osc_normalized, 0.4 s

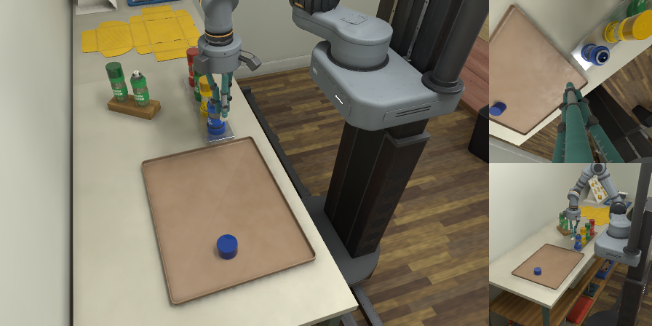R 400 -54 158, 0 0 -100, 1 -100 0, 12. Base. Camera 588 718 766, -21 -67 -71, -95 31 0

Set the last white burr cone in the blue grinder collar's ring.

[0.003, -0.501, 0.073, 0.000, 0.000, 0.000, 0.99, 0.000, 0.000, 0.000]
